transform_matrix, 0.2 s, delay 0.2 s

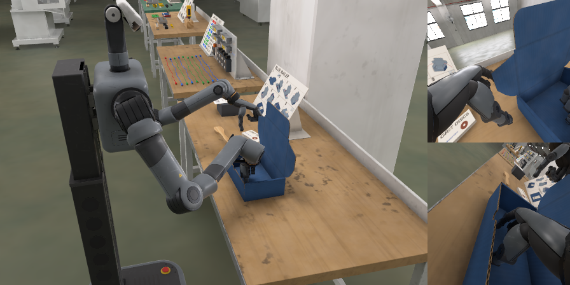R 494 -30 19, 1 1 -100, 24 97 1, 40, tips 17 8 123, 27 85 125, 6 44 75, -13 40 67. L 588 170 158, 4 -44 -90, -98 16 -13, 53, tips 17 1 123, 28 -93 125, 6 -44 75, -13 -40 67. Base. Camera 43 -1319 907, 21 86 -46, 97 -24 -1
right matrix: -0.971 0.240 0.012 0.494 0.240 0.971 0.012 -0.030 -0.009 0.014 -1.000 0.019; gripper: 0.040; thumb: 0.017 0.008 0.123; index: 0.027 0.085 0.125; middle: 0.006 0.044 0.075; ring: -0.013 0.040 0.067
left matrix: -0.199 -0.979 0.044 0.588 -0.886 0.161 -0.435 0.170 0.419 -0.126 -0.899 0.158; gripper: 0.053; thumb: 0.017 0.001 0.123; index: 0.028 -0.093 0.125; middle: 0.006 -0.044 0.075; ring: -0.013 -0.040 0.067
base: 0.000 0.000 0.000

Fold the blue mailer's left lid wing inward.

right matrix: -0.971 0.238 0.010 0.493 0.238 0.971 0.029 -0.035 -0.003 0.030 -1.000 0.007; gripper: 0.047; thumb: 0.016 0.001 0.123
left matrix: -0.243 -0.968 0.062 0.564 -0.878 0.193 -0.437 0.170 0.411 -0.161 -0.897 0.153; gripper: 0.052; thumb: 0.017 0.000 0.123; ring: -0.013 -0.040 0.066
